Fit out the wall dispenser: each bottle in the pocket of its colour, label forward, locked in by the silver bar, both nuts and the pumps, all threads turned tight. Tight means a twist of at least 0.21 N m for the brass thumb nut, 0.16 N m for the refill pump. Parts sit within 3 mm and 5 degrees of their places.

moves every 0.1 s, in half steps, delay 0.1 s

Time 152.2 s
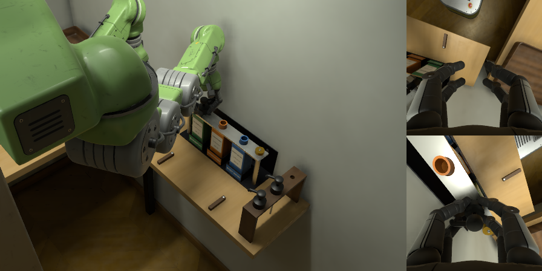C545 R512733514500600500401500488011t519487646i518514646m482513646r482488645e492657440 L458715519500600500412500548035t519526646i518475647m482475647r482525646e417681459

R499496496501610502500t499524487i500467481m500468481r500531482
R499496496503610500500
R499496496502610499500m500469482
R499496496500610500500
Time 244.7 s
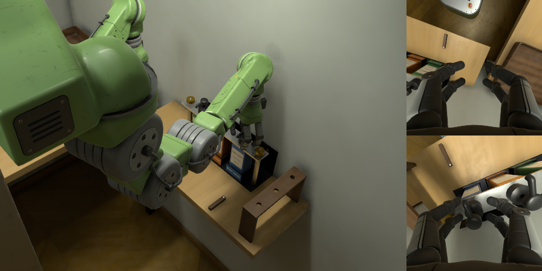C545 R542732482500600500451500587046t518469647i518531646m482531647r482469647e501674416 L458715519500600500412500548035t519526646i518475647m482475647r482525646e418681459

R499498496500384500500
R497500497500384500500
R499498498500384500500
R500498497500384497500e501480502
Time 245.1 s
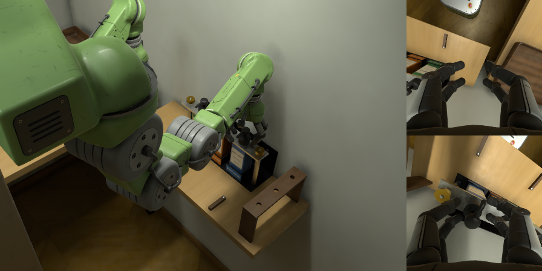C545 R542731482500600500402500519046t518469647i518531646m482531647r482469647e501672416 L458715519500600500412500548035t519526646i518475647m482475647r482525646e418681459

R500498497502384499500
R499498498500390500500
R503504497500424500500
R507506499500462500500
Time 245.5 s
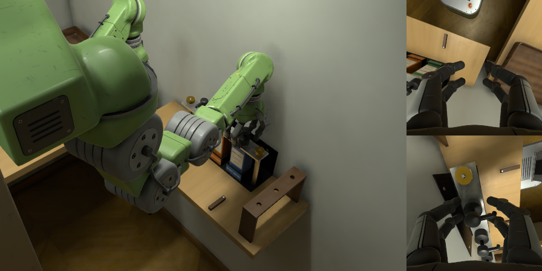C545 R542732482500600500418500442046t518469647i518531646m482531647r482469647e501668416 L458715519500600500412500548035t519526646i518475647m482475647r482525646e418681459

R506506498500486500500
R502500499
hold
hold
Rt500503500i500498500m500497500r500503500
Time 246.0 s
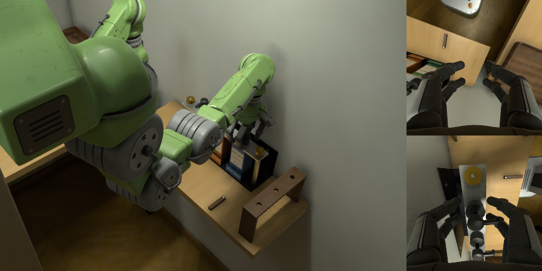C545 R543733482500600500425500434046t518469647i518531646m482531647r482469647e502668416 L458715519500600500412500548035t519526646i518475647m482475647r482525646e418681459

Rt500505500i500495500m500495500r500505500
Rt500505500m500495500r500505500
Rt500505500i500495500m500495500r500505500
Rt500505500i500495500m500495500r500505500
